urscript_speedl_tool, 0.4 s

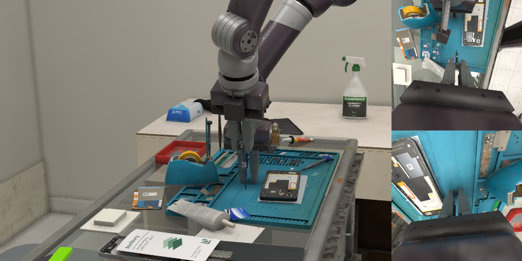R 99 469 1331, 3 99 13, -97 -1 24, 12. L 76 344 1166, 6 94 33, 93 6 -35, 14. Base. Camera 486, -1 26 96, 100 3 0

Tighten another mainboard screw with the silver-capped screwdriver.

speedl(in_tool([-0.002, 0.000, 0.000, 0.00, 0.00, 0.00]), a=5) # right
rq_move(240) # right
speedl(in_tool([0.000, 0.000, 0.000, 0.00, 0.00, 0.00]), a=5) # left
rq_move(255) # left
set_base([0.000, 0.000, 0.000])
